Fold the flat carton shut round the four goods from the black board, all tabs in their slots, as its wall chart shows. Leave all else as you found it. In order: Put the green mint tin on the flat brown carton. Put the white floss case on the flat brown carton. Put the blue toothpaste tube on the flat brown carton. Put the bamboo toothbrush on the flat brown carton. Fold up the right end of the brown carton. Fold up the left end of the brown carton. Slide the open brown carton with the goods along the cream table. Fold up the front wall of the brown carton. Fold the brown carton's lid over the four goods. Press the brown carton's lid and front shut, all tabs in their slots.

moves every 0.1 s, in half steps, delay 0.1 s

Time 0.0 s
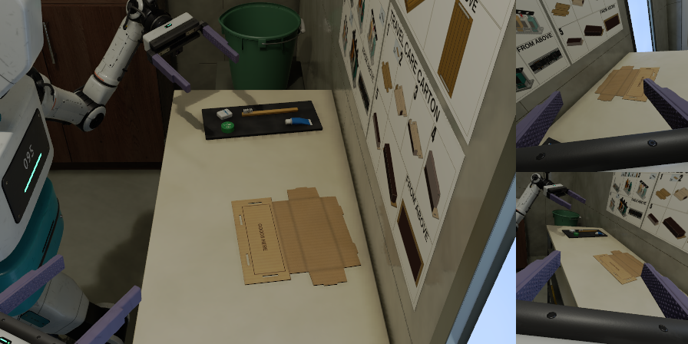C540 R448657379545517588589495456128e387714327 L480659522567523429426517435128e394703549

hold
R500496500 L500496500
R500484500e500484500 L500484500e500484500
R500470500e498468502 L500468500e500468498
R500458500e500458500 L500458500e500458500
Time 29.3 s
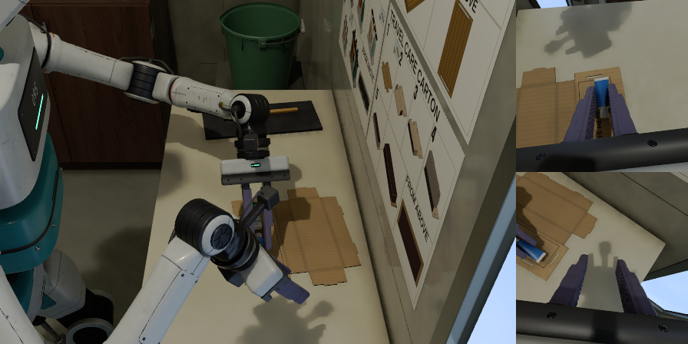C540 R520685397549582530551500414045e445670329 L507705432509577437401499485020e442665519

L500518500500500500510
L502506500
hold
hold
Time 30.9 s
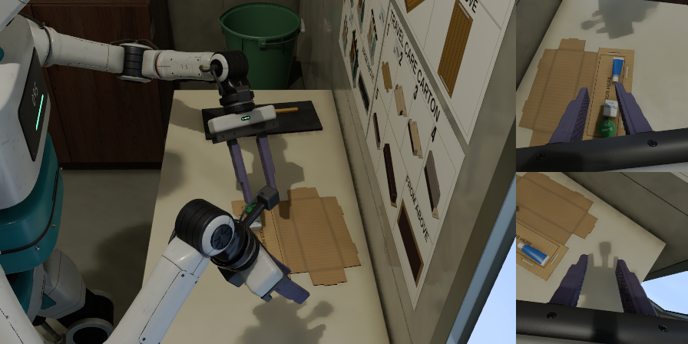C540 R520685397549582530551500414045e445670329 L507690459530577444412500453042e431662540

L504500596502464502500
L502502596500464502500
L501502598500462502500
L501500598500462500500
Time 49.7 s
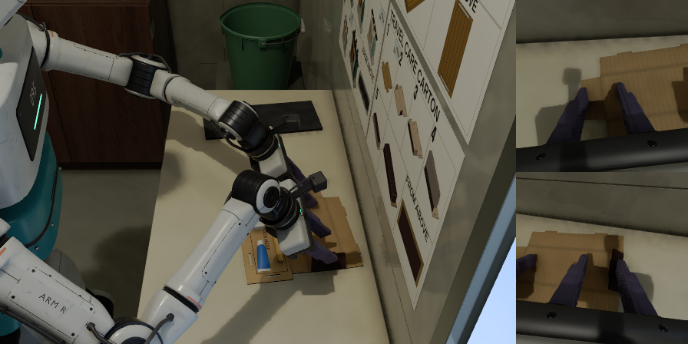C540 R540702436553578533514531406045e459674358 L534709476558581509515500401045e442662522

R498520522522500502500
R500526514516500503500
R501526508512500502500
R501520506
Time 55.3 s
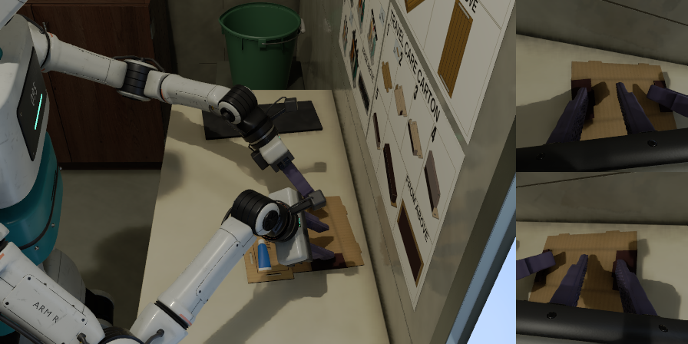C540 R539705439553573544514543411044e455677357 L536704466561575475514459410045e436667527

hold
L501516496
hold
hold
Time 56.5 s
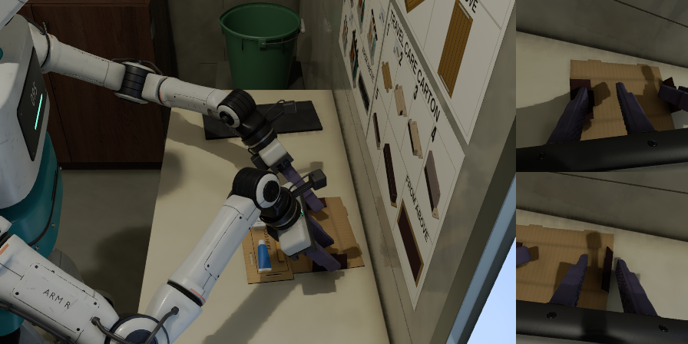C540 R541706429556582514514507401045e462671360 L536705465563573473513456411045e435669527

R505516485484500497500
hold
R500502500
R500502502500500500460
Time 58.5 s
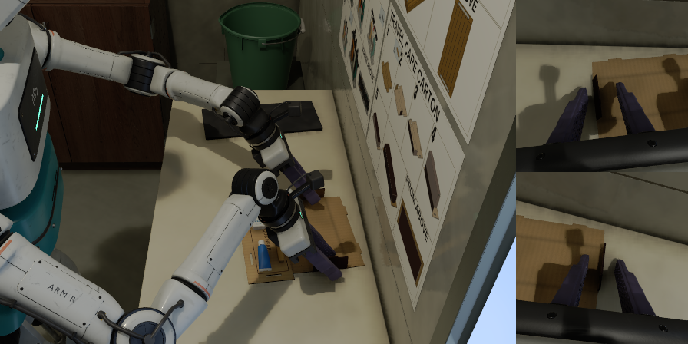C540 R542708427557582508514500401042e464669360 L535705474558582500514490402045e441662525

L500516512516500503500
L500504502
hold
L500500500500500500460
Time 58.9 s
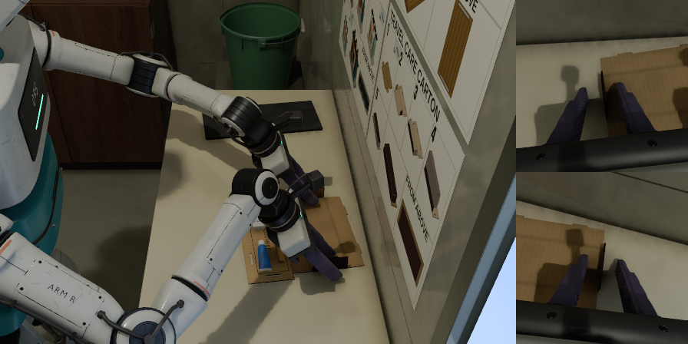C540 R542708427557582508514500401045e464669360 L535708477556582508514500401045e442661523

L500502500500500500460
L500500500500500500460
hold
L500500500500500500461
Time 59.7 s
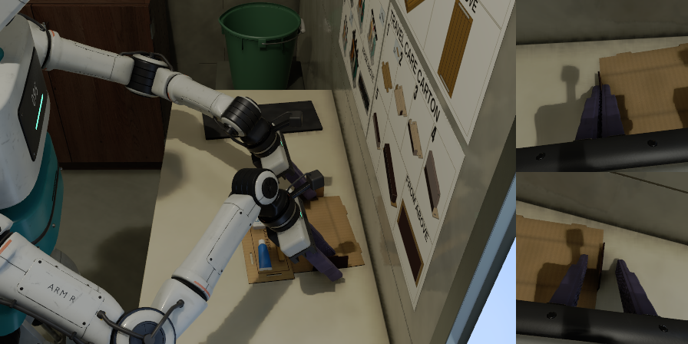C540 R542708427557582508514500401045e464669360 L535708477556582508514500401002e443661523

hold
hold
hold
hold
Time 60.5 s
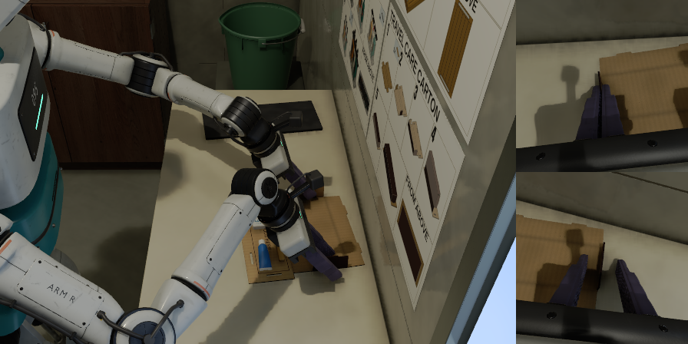C540 R542708427557582508514500401045e464669360 L535708477556582508514500401002e442661523

hold
hold
R500482502500492500500 L484500497
R499464504500482500500 L465500492
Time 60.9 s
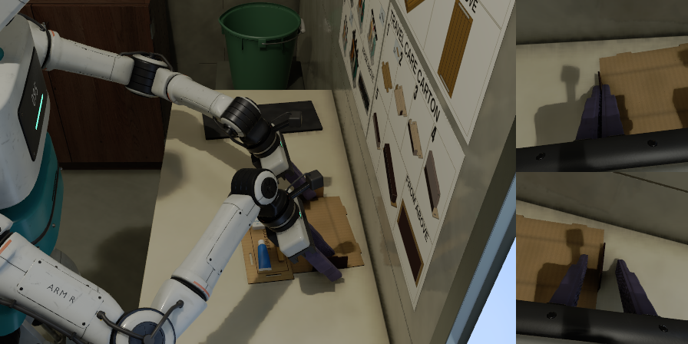C540 R542706427557582509516500401045e464668359 L533708476556582508514500401002e442662523

R499462504500474500500 L449500489
R499472504500466498500 L442500486
R499474506500462498500 L442500486
R498476510498462500500 L445502487
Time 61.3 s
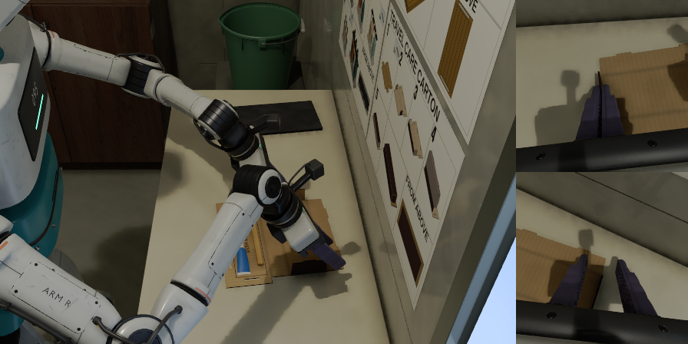C540 R541699428554581523540499408045e465664353 L521708473557582508514500401002e438665527

R500476512498464500500 L457502489
R502478513500464498460 L469500493500500500528
R501482516500462498460 L484500497
R501486520500462498460
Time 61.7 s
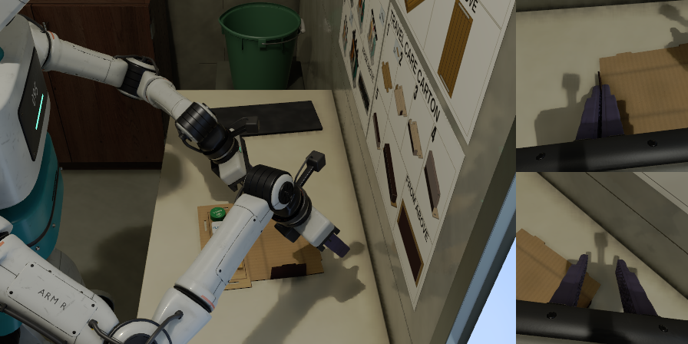C540 R541694431546581536564498423034e466660350 L514708472557582508514500401005e436667529

R502490525500462498466
R502498527500462500500 L500494498
R499504528498462500500 L500468498500502500500
R497508528498462498500 L501442492500506498500
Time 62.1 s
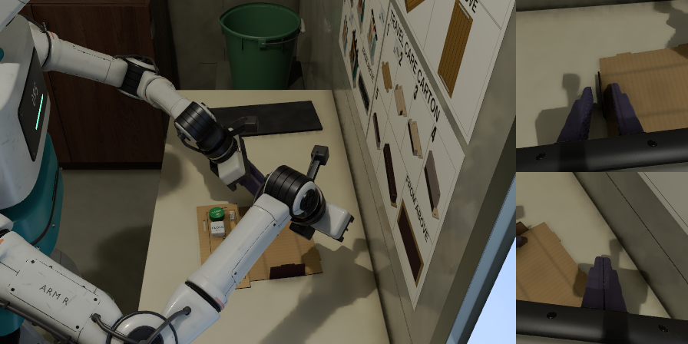C540 R542693437534581548584497446000e468658352 L514705471557582508513500401030e437666529

R496510526500464498500 L506440463499516494500
R496510524500464498500 L511452427500526490500
R494512523500462498500 L514478407500530486500
R492514523498462498500 L515506403498530486470
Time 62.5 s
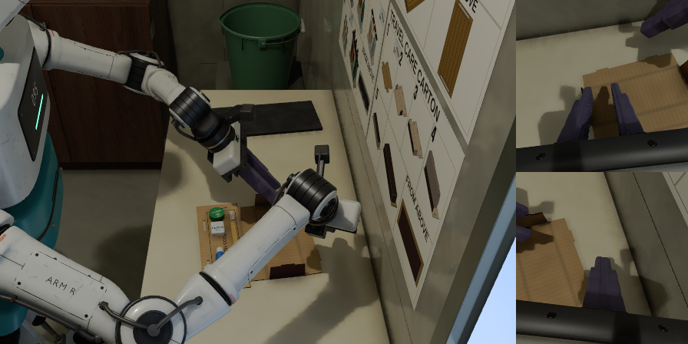C540 R540696442520580556596495472000e470656357 L516695457563577497496500400030e441662524

R492514523498462498500 L509534426498528487500
R492516521500462498500 L504552454500524490500
R493514519500462498500 L501554480499514494500
R491516519498464498500 L501544494
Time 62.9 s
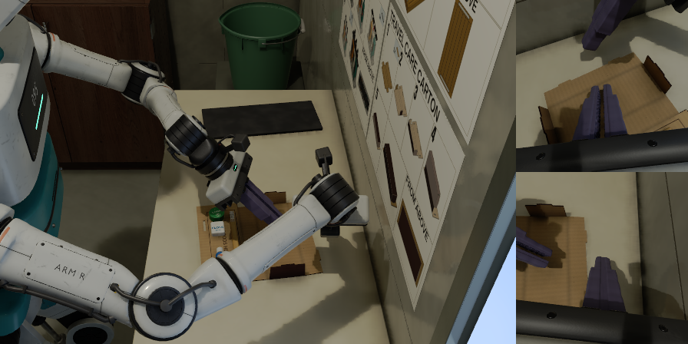C540 R539699447504580559600494501000e473654366 L517704446567573486480500402000e439667522

R492520525498476498500 L502532500
R493522527498486500500 L500524500
R497512516 L502518500
R501504504 L502522500500500500500
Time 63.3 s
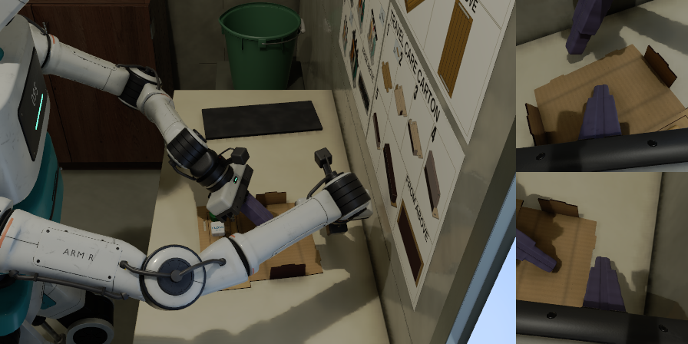C540 R537702452497581559599494514000e475652373 L518708446568572485479500402000e438669522

R502504498
L502522500
hold
hold
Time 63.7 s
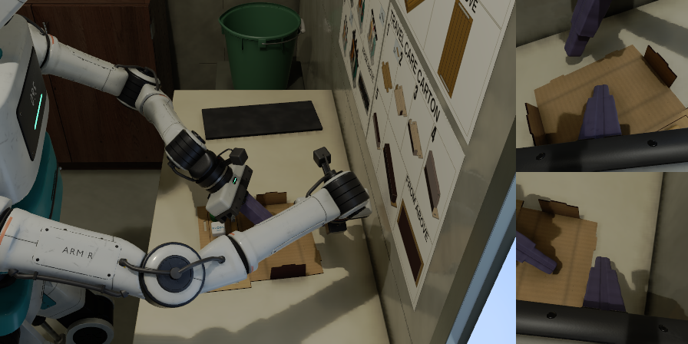C540 R537703452497581559599493514000e475652374 L518708446569571485479500402000e437669522

hold
hold
R506502499
hold
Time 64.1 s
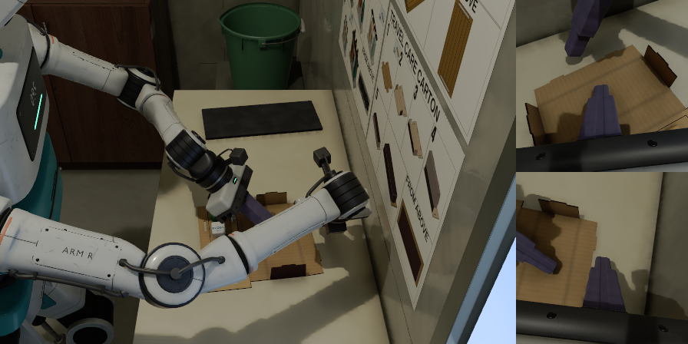C540 R537703452497581558599493514000e475652374 L518708446569571485479500402000e437669522

hold
hold
R500518500502500500500
R500534500
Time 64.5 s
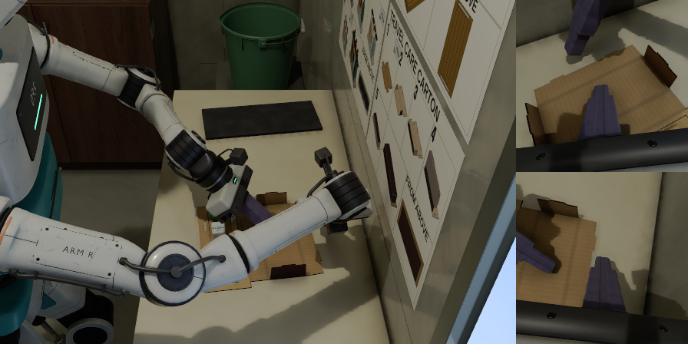C540 R537704452497581559599493514000e475652374 L518708446569571485479500402000e437669522

R498534498
R496526499
R492518497
R488508498
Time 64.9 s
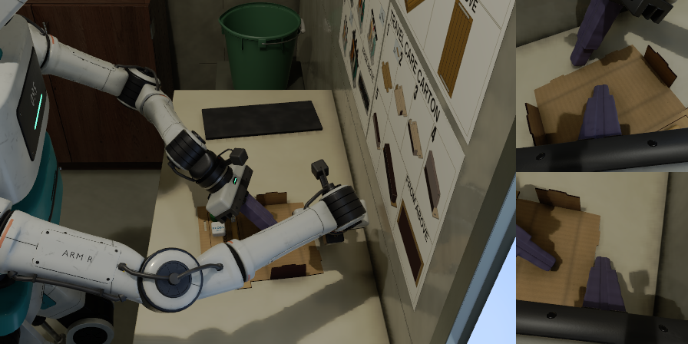C540 R536709452498580560599492514000e473655373 L518708446569571485479500402000e437669522

R488508498
R490506498
R490502498
R490496498
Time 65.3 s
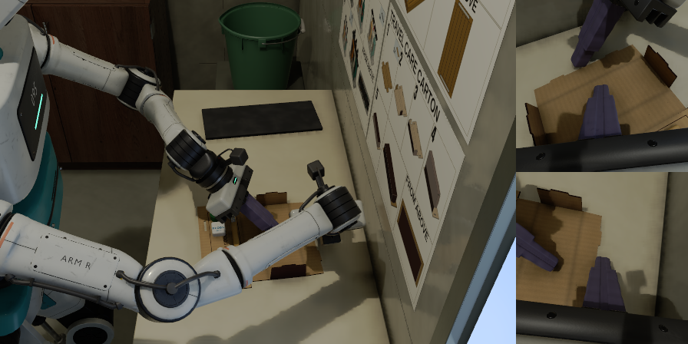C540 R536709452499580560599491513000e473656371 L518708446569571485479500402000e437669522

R488490498
R488488500 L502522502
R484486499
R482482499
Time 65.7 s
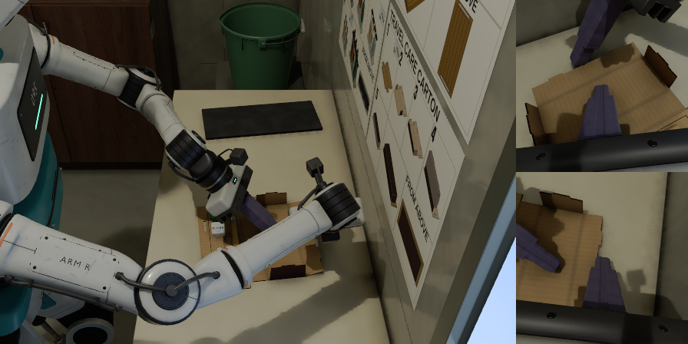C540 R535707451499580559599492513000e473656370 L518708445569571485479500402000e437669522

R476482500499498508500
R470484499498498512500
R464492498500498514500
R462500497500498514500
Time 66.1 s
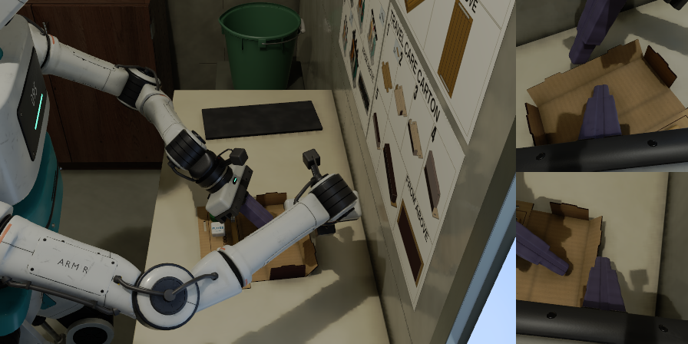C540 R531701451497580559599495512000e473655367 L518708445569571485479499402000e437669522

R470508499
R486512502
R510510504
R528506505499498504500
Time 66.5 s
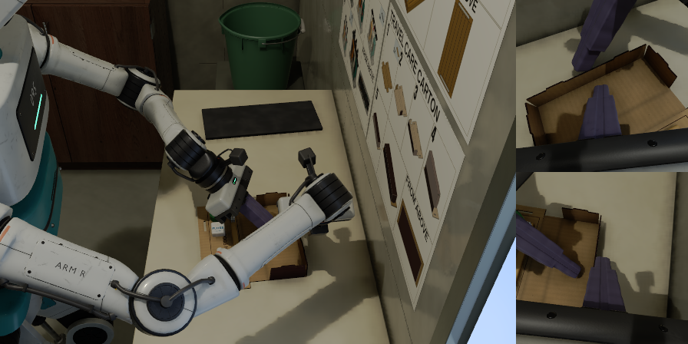C540 R529702450493580559599499513000e473655367 L518708445569571485479500402000e437669522

R535510506
R535514506 L501518504
R524528504 L493490503
R510538502 L479462503
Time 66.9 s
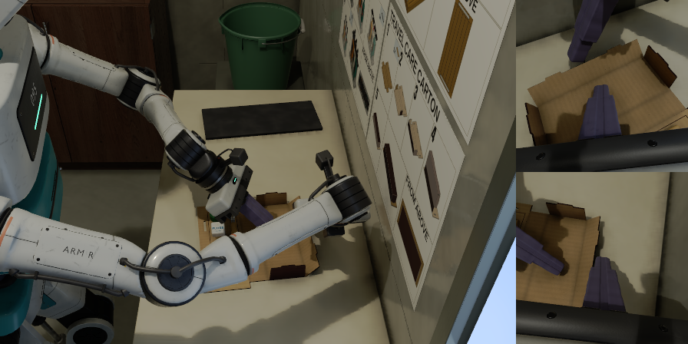C540 R535706452491580559599500514000e475651376 L517708446568572485479500402000e438669522

R500526500 L448446493
L417456488
R500502500 L401474487e493502507
L399490487e505488509
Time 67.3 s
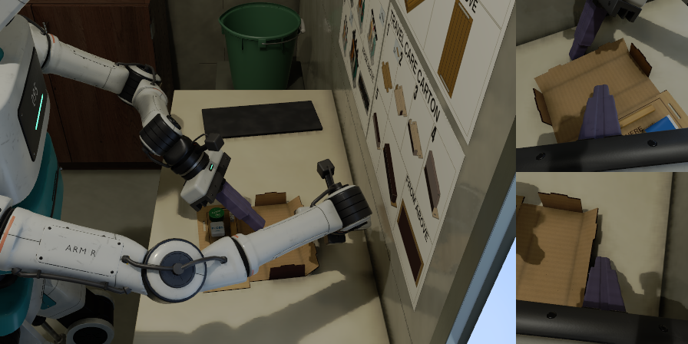C540 R535709452492580559599500514000e475652377 L501698443568572485479499402000e437668524

L415512489e510480510
L436534493e509482508
L464542496e511478506
L486542498e517470505
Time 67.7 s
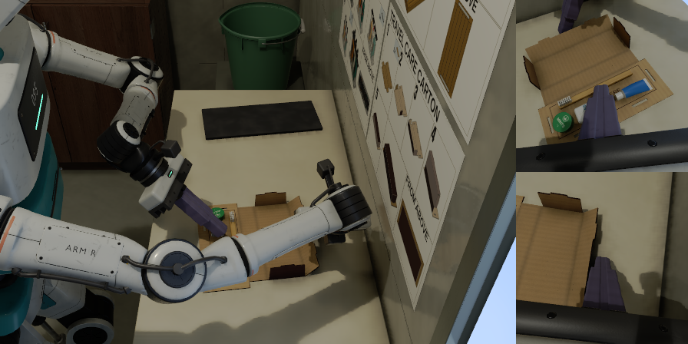C540 R535709452492581559599500514000e475652377 L487704441568572485479500402000e439664526

L498532500e515472505
L502522500e510482504
L502518500e508486501
L502516500e506490501
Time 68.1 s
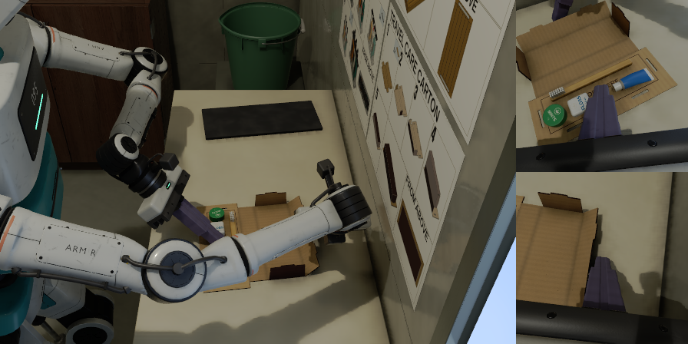C540 R535709452492581559599500514000e475652377 L487708441569571485479500402000e442659526

L502518500e502496500
hold
hold
hold
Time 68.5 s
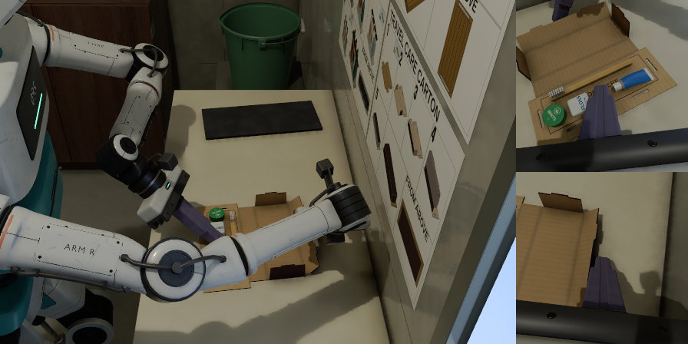C540 R535709452492581559599500514000e474652377 L487708441569571485479499402000e442658526

R490502496
R481502495
R487504496
R492502499
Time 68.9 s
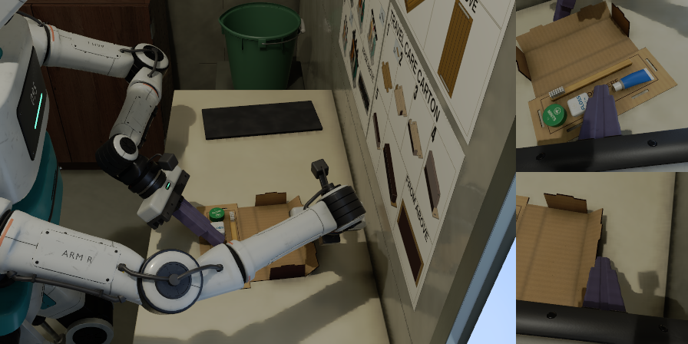C540 R533708451493580559599499513000e474654373 L487708441569571485479500402000e442658526

R488486498e497508491
R482466497
R476452496
R468446495
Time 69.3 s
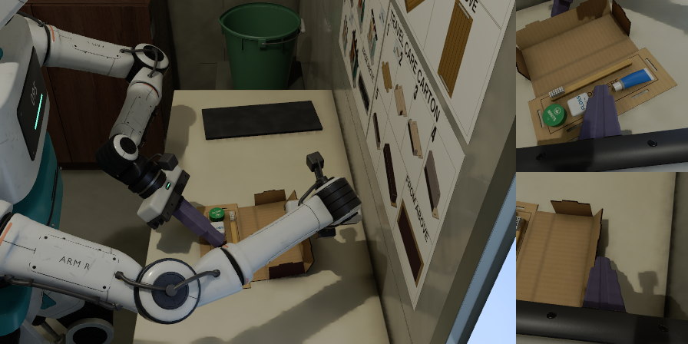C540 R529701451493581559599499514000e473655368 L487708441569571485479500402000e442658526

R461446493
R455450492
R451456492
R447462491
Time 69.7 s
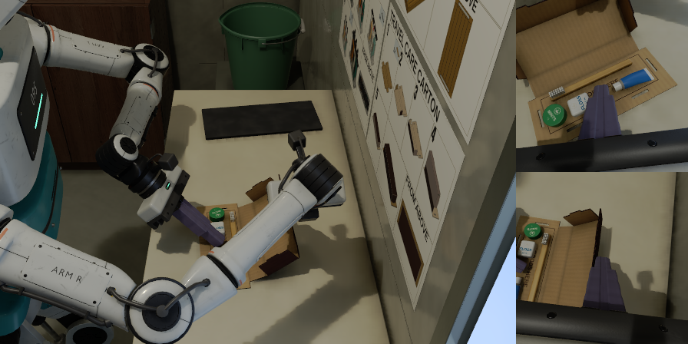C540 R520689449494581559599498513000e472655359 L487708441569571485479500402000e442658526

R443470490
R441474492
R441482492
R441490492
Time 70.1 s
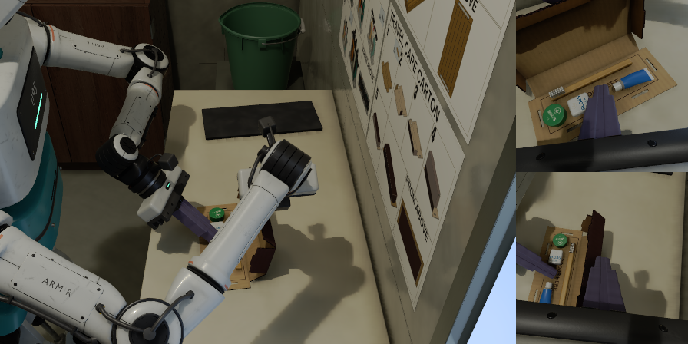C540 R507683447493581559599499513000e469656352 L487708441569571485479500402000e442658526

R443498492
R449504491
R459510493
R466514494 L500514500
